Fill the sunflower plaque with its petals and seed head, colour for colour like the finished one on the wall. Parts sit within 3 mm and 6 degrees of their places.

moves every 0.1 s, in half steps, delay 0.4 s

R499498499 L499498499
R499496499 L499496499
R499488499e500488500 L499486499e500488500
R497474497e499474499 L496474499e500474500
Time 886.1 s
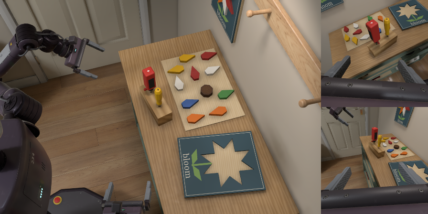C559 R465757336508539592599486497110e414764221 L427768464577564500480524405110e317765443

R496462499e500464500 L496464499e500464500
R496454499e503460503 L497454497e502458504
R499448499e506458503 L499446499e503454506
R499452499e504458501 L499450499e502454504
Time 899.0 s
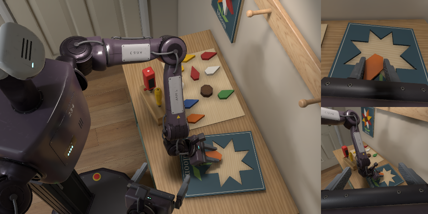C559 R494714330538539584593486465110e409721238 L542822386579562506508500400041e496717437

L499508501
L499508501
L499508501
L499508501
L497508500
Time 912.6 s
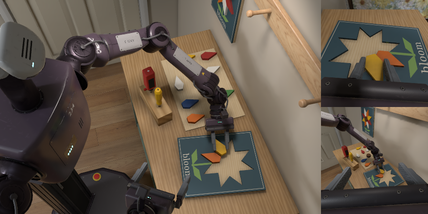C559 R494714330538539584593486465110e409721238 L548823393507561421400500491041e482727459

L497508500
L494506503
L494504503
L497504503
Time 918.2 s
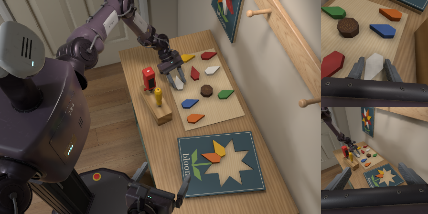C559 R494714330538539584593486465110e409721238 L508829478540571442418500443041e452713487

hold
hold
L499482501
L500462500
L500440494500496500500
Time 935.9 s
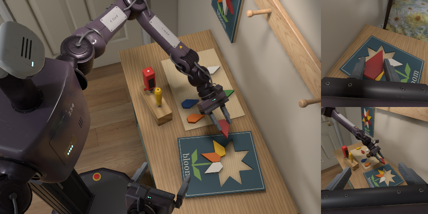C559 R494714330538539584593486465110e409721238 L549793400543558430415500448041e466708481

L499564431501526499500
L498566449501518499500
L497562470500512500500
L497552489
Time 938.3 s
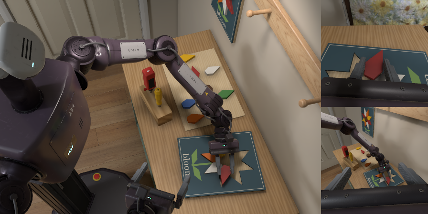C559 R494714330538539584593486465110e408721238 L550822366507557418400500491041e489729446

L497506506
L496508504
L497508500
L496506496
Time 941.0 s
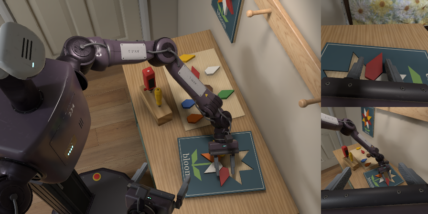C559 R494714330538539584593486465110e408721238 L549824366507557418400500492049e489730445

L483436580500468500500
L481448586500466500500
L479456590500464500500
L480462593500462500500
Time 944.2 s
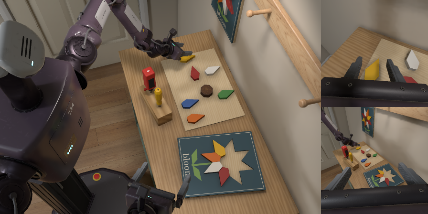C559 R494714330538539584593486465110e409721238 L518817521565559548560500420056e443702491

hold
hold
hold
hold
hold
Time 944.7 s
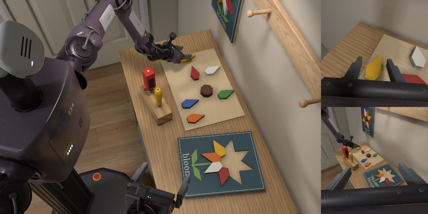C559 R494714330538539584593486465110e409721238 L517821521565559549560500420056e449706489

hold
L497498497
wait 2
L499510499
L501524499e517526491
L500528500501500501500
L496526499501500501460
L499516499500500500460
L496510499500498500460
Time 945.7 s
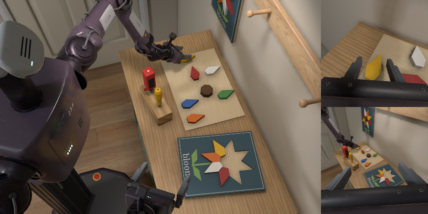C559 R494714330538539584593486465110e409721238 L517822521565559549560500420056e449707489

L497504497
hold
L499498499500500500460
L499498499500502500490
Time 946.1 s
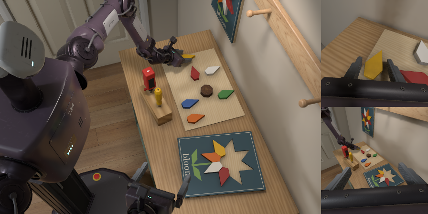C559 R494714330538539584593486465110e409721238 L518828521564559549560500420056e453712487

L499498499500502500490
L497498500500500500490
hold
hold
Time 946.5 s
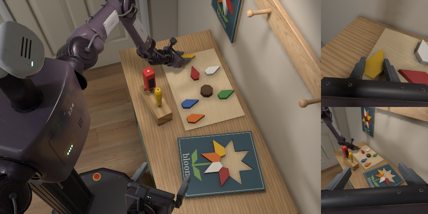C559 R494714330538539584593486465110e409721238 L518829521564559550561500421041e453712487

L499480499
L499460499
L500440492500502500500
L501428482500504500500
L510418463500508497500
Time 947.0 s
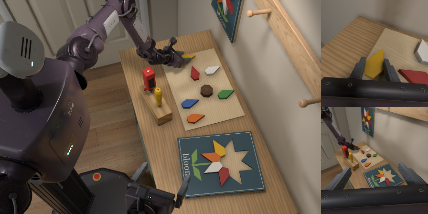C559 R494714330538539584593486465110e409721238 L518829521564559549560500420041e453712487

L516418444500514497500
L521426427500520500500
L524436416500522500500
L525446408500524500500
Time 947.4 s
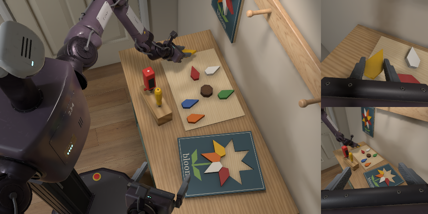C559 R494714330538539584593486465110e409721238 L518817519564559548560501420041e445703490

L527454406500524500500
L527462403499526499500
L527468397499526499500
L527474397501526499500
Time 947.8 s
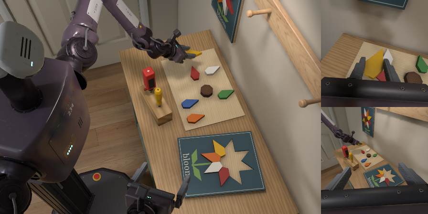C559 R494714330538539584593486465110e409721238 L523800502571559538546501411041e435694492

L528476396501526499500
L528482396500526500500
L527486394499528501500
L528488393499528499500
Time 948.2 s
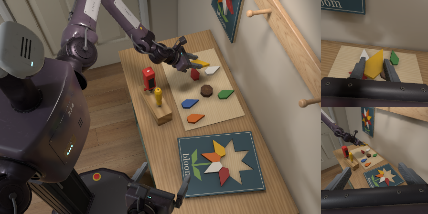C559 R494714330538539584593486465110e409721238 L530792480577559523528500404041e433692492

L528490396499526499500
L527496394500526500500
L527498394500528500500
L527500394500528500500
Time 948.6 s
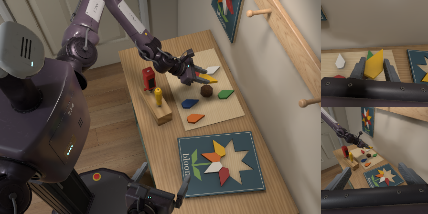C559 R494714330538539584593486465110e409721238 L536789457580559507508501400041e437694492

L526504396500526500500
L526508396500526500500
L527510394499528499500e560536471
L527516397500526500500e565530465
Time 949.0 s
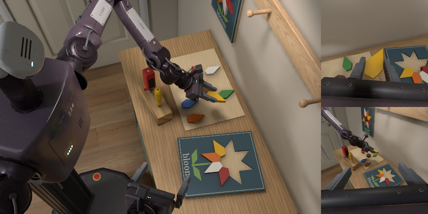C559 R494714330538539584593486465110e409721238 L543788433580559490487500401041e446701490

L527518400500526500500e563536458
L524526400500526500500e558540455
L523532401500526500500e559538448
L523536404500524500500e559536442
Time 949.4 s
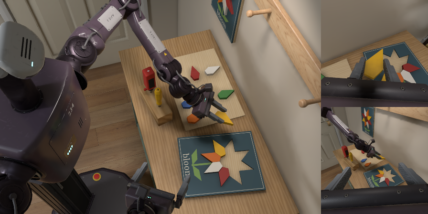C559 R494714330538539584593486465110e409721238 L550791410577559474468500405041e458709485

L523544410500522500500
L519556417500522500500
L516564430499518499500
L509568452499512499500
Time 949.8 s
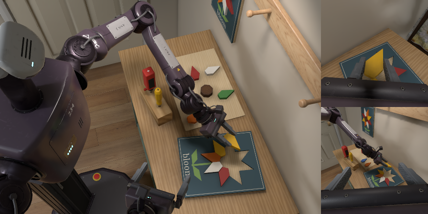C559 R494714330538539584593486465110e409721238 L556798388570559460450501414041e471717475

L505566472500508500500
L501554490
L499538499
L497520503
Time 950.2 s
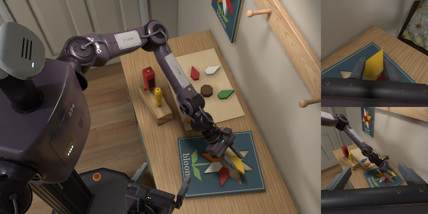C559 R494714330538539584593486465110e409721238 L561811371563559449437500422041e481726461

hold
hold
hold
hold
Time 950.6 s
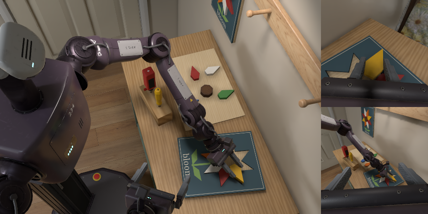C559 R494714330538539584593486465110e409721238 L561822368562559448435500424041e483733453

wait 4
L497500503
hold
hold
L499498501
hold
hold
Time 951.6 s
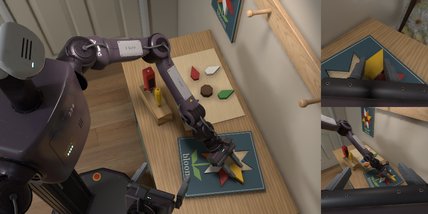C559 R494714330538539584593486465110e409721238 L561822368562559448435500424041e483734453

L499500499
L500504500
L499506499
L499508501
L496508504
L493506505
L494506503
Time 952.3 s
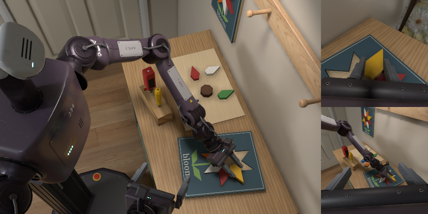C559 R494714330538539584593486465110e409721238 L562823368562559448435500424041e483734453

L499508501
L500508497
L501506496
L501504496
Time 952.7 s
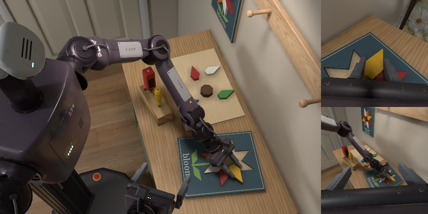C559 R494714330538539584593486465110e409721238 L561825369562559448435500424041e483735452

L500504500
hold
L500502500
hold
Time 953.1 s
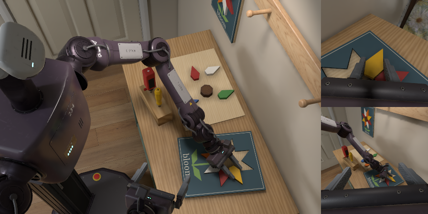C559 R494714330538539584593486465110e409721238 L562827368562559448435500424041e483736451

hold
L500500500500500500510
L500500500500500500508
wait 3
L497500500
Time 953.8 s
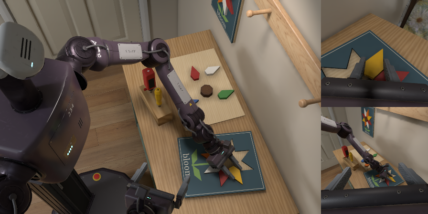C559 R494714330538539584593486465110e409721238 L562827368562559448436500424041e483737450

L496490502
L496470502
L493450510500494500500
L483442528503484503500
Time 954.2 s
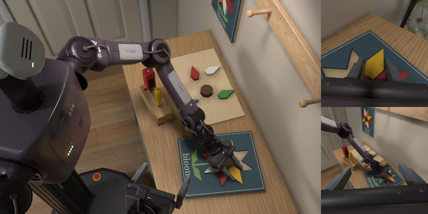C559 R494714330538539584593486465110e409721238 L562828368562559448436500424049e483737450

L471444549503472506507
L460456570503460508500
L452468581505452510500
L450478584505450510500e476478538
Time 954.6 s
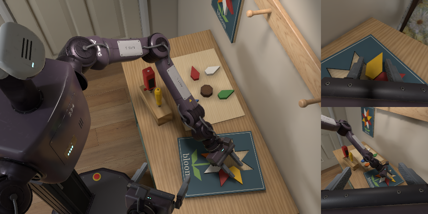C559 R494714330538539584593486465110e409721238 L561821370563559451438500421049e482734454

L450484584503450511500
L452490584503450511500
L451496585502450513500
L448500586500450511500
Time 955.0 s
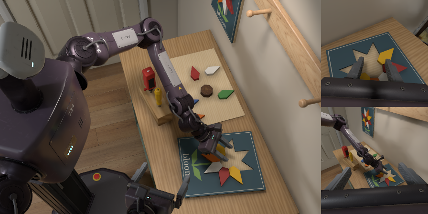C559 R494714330538539584593486465110e409721238 L552811385571565474465500406054e477727466

L450504587500448511500
L450508587498448511500
L448512586498450511500
L448518586498450511500
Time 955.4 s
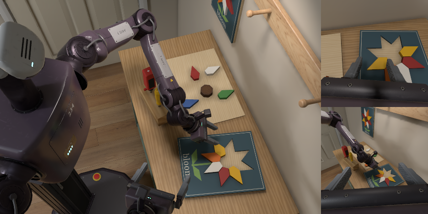C559 R494714330538539584593486465110e409721238 L543810401571571498498500400056e471724473

L452526578496452510500
L460536567495460509500
L469542548497472506500
L483540525499486504500
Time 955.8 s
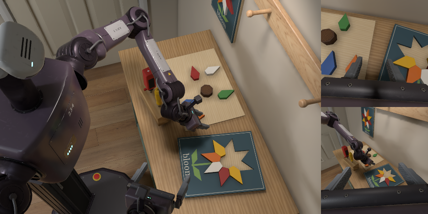C559 R494714330538539584593486465110e409721238 L530811422559577525539500408056e465725476

L492530506
L499512501
hold
hold
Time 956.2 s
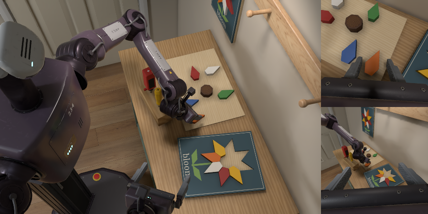C559 R494714330538539584593486465110e409721238 L523819435547581536561500421056e462728477

hold
hold
hold
hold
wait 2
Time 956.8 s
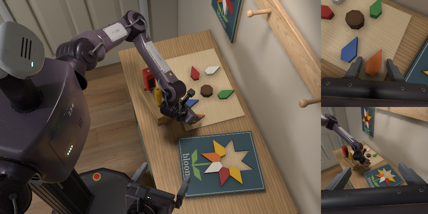C559 R494714330538539584593486465110e409721238 L523822435546581536561500421056e462729477

L497500497
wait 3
L499512501
L500524503
L501526501501498499500
L501524501501498499460
L500518500500500500460
